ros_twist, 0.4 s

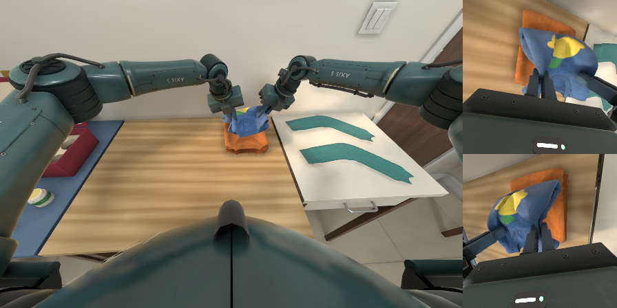R 621 -116 937, 24 39 -89, 21 -92 -35, 8. L 604 -5 938, 31 -26 -92, 3 -96 28, 7. Base. Head 0 49. Camera 107 0 1289, 66 0 -75, 0 -100 0

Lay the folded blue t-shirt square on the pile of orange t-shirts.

right_twist: {linear: {x: 0.044, y: 0.008, z: -0.013}, angular: {x: 0.00, y: -0.02, z: -0.06}}
right_gripper: {position: 0.004}
left_twist: {linear: {x: 0.053, y: 0.009, z: -0.013}, angular: {x: 0.00, y: -0.02, z: -0.06}}
left_gripper: {position: 0.007}
cmd_vel: {linear: {x: 0.000, y: 0.000}, angular: {z: 0.000}}
head: {pan: 0.00, tilt: 0.00}
